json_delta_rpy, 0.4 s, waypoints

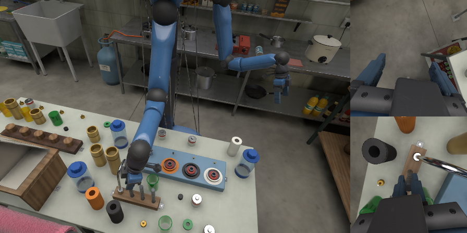R 350 -675 140, -13 -22 -97, -87 50 0, 15. L 584 235 234, 42 -2 -91, -4 -100 0, 94. Base. Camera 716 -855 925, -46 54 -70, 73 68 6

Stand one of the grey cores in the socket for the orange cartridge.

{"right": {"position": {"x": 3.0, "y": 33.5, "z": 64.6}, "rotation": {"roll": -0.1, "pitch": -0.1, "yaw": 12.4}, "grip": 0.00}, "left": {"position": {"x": -0.1, "y": 0.3, "z": 0.0}}, "base": {"forward": 0.1, "left": 0.0, "turn_left": 0.0}}
